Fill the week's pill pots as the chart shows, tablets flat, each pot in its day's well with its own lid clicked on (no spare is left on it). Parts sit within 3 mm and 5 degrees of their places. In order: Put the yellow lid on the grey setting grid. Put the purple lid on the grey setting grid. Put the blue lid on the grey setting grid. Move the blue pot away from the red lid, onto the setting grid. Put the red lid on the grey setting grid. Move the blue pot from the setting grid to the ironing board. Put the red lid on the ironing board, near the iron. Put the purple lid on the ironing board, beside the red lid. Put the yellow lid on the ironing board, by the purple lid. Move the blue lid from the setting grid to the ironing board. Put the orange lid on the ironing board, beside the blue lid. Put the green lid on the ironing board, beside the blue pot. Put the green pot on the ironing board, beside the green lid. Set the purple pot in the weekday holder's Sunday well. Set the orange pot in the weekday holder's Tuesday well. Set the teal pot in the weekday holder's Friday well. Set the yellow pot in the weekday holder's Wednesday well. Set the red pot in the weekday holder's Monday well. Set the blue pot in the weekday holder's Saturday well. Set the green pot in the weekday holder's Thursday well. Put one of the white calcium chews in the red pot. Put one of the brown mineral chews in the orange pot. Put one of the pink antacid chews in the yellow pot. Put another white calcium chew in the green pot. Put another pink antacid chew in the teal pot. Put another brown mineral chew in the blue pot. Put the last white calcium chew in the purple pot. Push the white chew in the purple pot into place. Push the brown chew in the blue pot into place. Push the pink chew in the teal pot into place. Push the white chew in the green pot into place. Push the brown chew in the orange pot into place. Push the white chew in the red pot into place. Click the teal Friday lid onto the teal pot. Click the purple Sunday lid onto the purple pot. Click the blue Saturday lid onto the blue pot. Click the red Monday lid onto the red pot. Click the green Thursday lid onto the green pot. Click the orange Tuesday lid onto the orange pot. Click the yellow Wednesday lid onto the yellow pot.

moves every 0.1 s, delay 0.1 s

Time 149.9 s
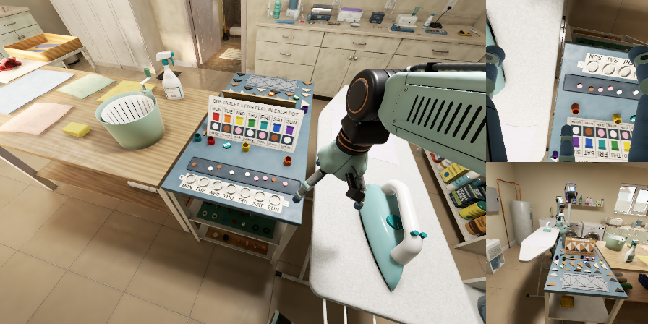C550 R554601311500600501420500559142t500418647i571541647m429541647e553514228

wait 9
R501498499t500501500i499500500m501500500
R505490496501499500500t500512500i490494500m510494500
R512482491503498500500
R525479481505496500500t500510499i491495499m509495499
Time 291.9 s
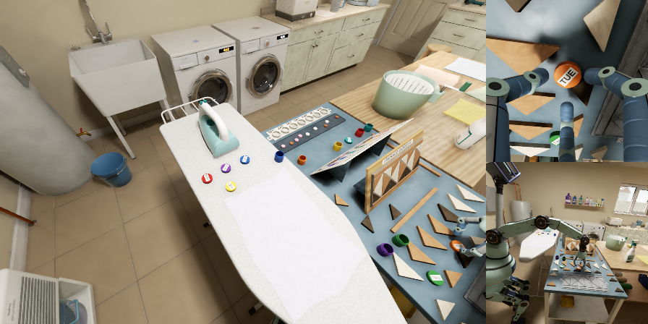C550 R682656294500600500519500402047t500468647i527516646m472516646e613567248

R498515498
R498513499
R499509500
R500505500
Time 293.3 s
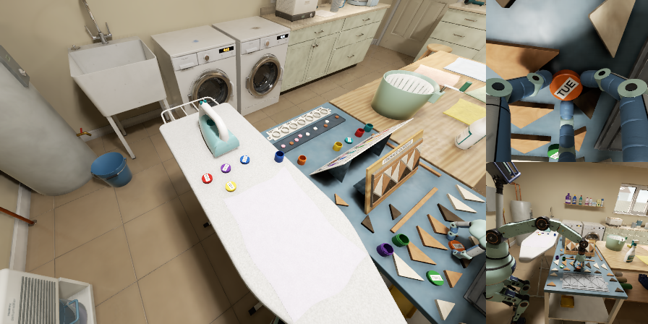C550 R681663293500600500519500402034t500473646i521512645m479512645e614569248

hold
hold
R499488500
R496476501500498500500
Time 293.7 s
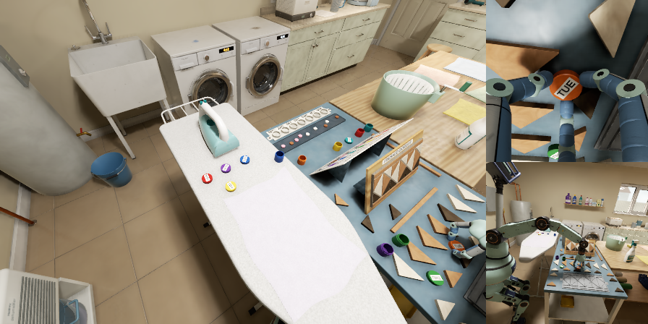C550 R681663293500600500519500402034t500474646i521512646m479512645e613568248

R486468504500494500500
R474466509500489501500
R464469513500485501500
R456474514500482500500
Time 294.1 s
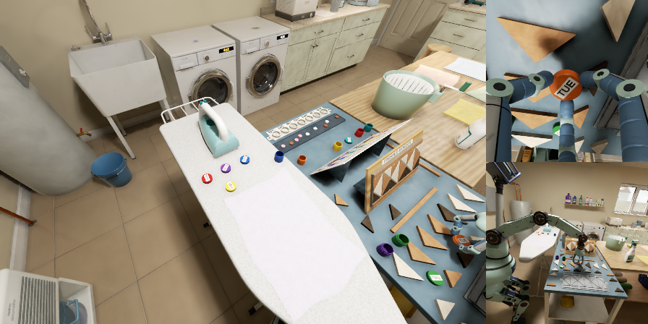C550 R673649296500600500531500405034t500474646i521512646m479512645e605554248

R452479515500481500500
R451482516500480501500
R451485516500479501500
R450487517500479501500
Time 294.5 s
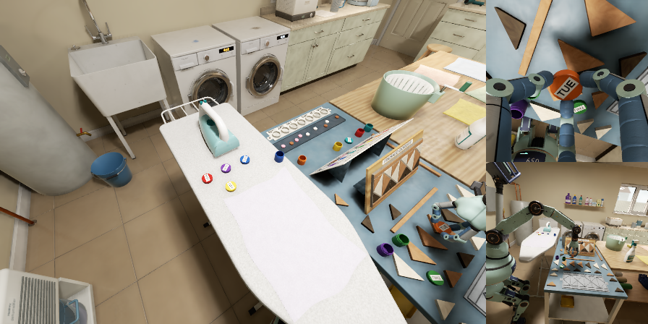C550 R651640303500600501558500418034t500474646i521512646m479512645e592541248

R449489517499479501500
R449490517499479501500
R449491516500479501500
R450493516500479501500
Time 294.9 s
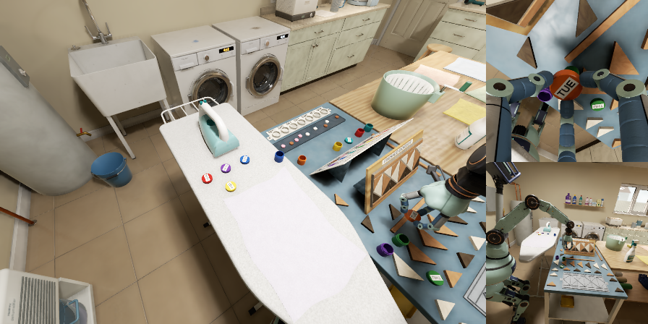C550 R629635310500600500581500441034t500474646i521512646m479512645e581533248

R449493517500479501500i491493496
R449494517500479500500
R449495517500479500500
R449495516500479501500
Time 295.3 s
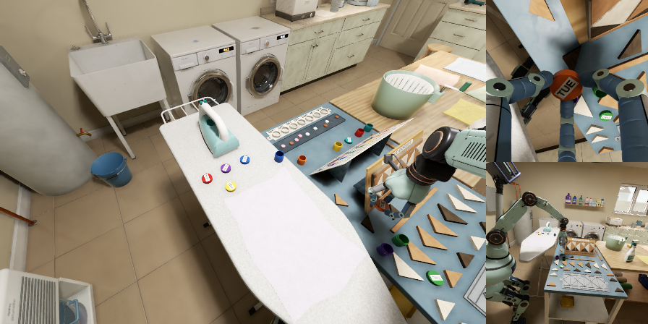C550 R606632317501600500596499470034t500474646i522512646m480512645e571529249

R450496516500479501500
R449496517500479501500
R448497517500479501500
R448497517500479501500
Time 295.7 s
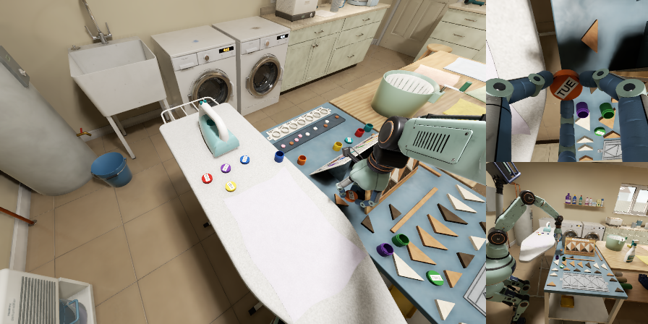C550 R584631325501600500600499502034t500474646i522512646m480512645e563528251

R449498517500479501500
R450499516500479501500
R449499516500478501500
R450500516500479501500
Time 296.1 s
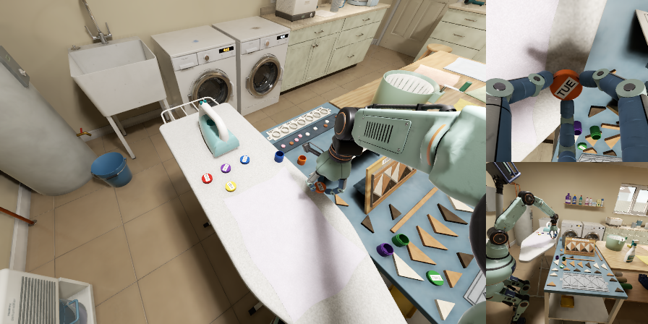C550 R561630332500600499594500535034t500474646i522512646m480512645e555530256

R449501517500479501500
R449501517501479501500
R448502517501479501500i490494496m507494497
R449503516500479500500
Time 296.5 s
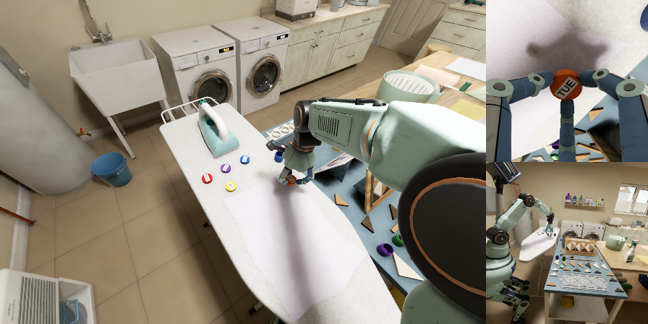C550 R538630340500600500578500563034t500474646i522512646m480512645e545534261

R449505516500479500500
R451507516500480501500
R457509514500482501500
R465512511501485501500
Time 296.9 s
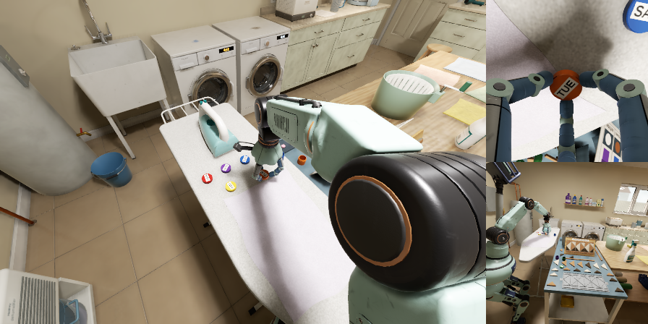C550 R516632347500600499554501584034t500474646i521512645m479511645e535543269

R480514507501492501500
R492514503t500506498i493495497m506496497
R499509500t500502499i498498499m502499499
R501503500500500500500t500499500i501501500m499501500
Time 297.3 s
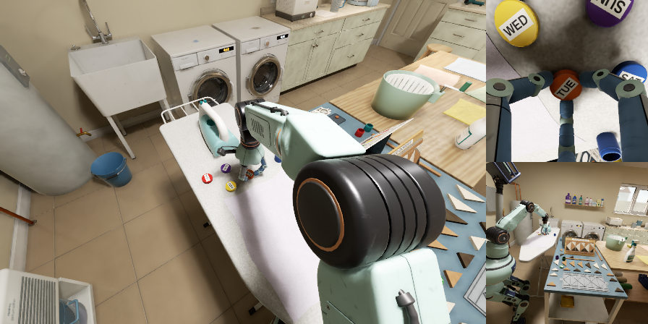C550 R508638349500600500545500589034t500473646i521512646m479511645e532546271

R501500500t500497500i503502500m497502500
Rt500495500i504502500m496502500
Rt500492500i508504500m492505500
Rt500495501i507504501m494504501
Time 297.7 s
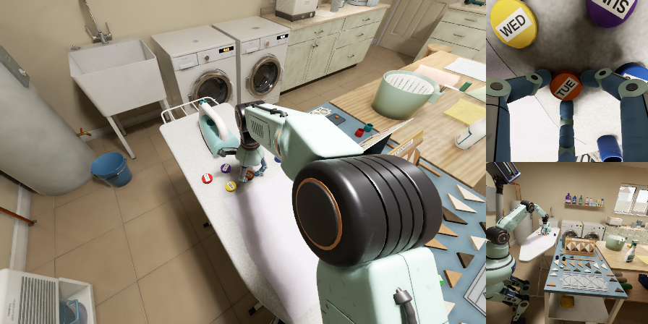C550 R508638349500600500545500589042t500469646i524514646m475514646e532546271

hold
Ri503502501m498501501
hold
Ri503501501m498501500
hold
Ri503501501m498501500
R500499500m500501500
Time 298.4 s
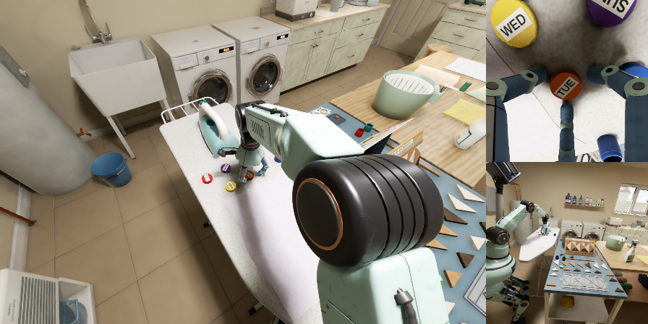C550 R508638349500600500545500589054t500465647i530517646m469518646e532546271

R500493500i503502501m501500500
R501486499t500503500i498499500m503498500
R509482495500498500500t500504499i494497498m504497499
R521483489500497500500t500502500i496498499m502498500
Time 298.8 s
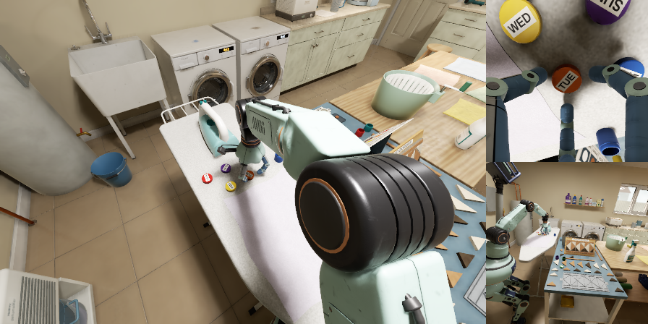C550 R510633348500600500544500590051t500467647i530517647m471517646e533543269

R537486480500495500500t500504499i495497499m504498499
R549489473500494500500t500499500i501501500m499501500
R554493469500493500500t500499501i500500501m500500501
R555496469499492500500t500499501
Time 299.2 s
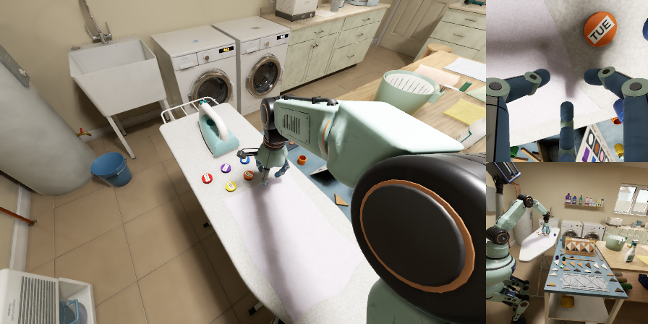C550 R529628337500600501536500593048t500468646i528516646m472516646e543531259

R556498469499492500500
R555500470499493500500
R555502469499493499500
R556503469500493499500
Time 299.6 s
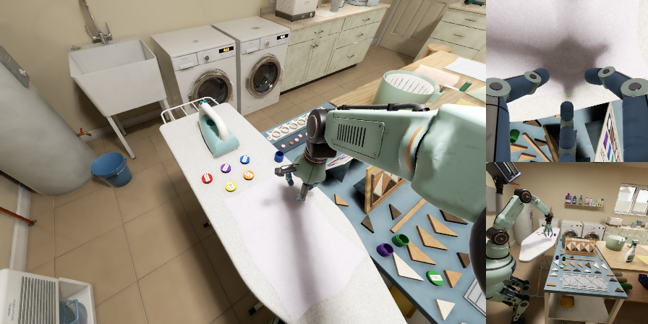C550 R554628323499600500525500597047t500468647i527516647m473516647e554524248

R556503469500493499500
R555504470499492499500
R556506469499492500500
R556507469500493500500
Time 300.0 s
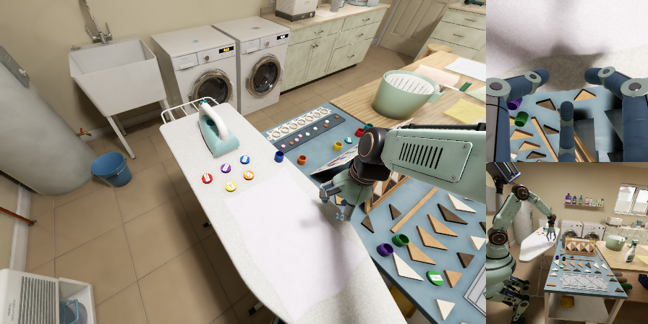C550 R579630310499600500513500599047t500468647i527516647m473516647e561520240

R556507469500493499500
R556508470499493499500
R554510471499493499500
R554511470500492499500
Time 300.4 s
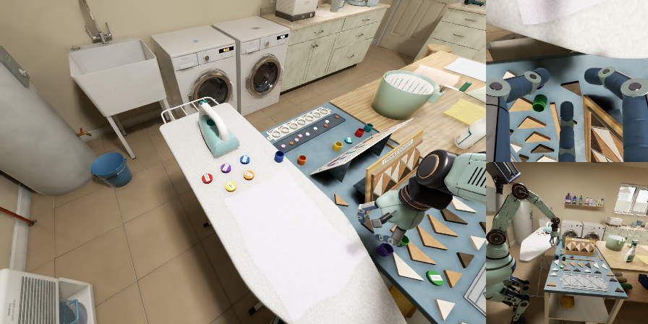C550 R604634296499600500502500600047t500468647i527516647m473516647e569520236

R554512470500492499500
R554514470499493499500
R554517471499493499500
R553520472500493499500
